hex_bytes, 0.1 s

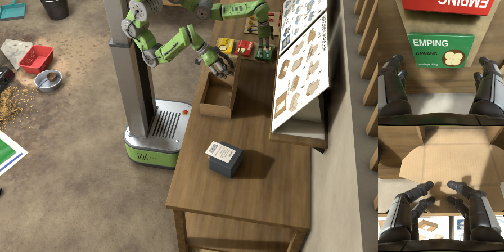R 132 1229 1379, 69 71 -15, 21 0 98, 26, tips 18 -21 147, 18 21 147, -18 21 147, -18 -21 147. L 387 1431 1792, 23 97 -7, 28 0 96, 126, tips 18 81 142, 18 -81 143, -18 -81 143, -18 81 143. Base. Camera 2286, -3 76 65, 100 4 0

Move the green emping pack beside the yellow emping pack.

800800800800800800CA48008008008008008008008008008008008008078098638008008000008007B28348008518298008518298007C281D800800800
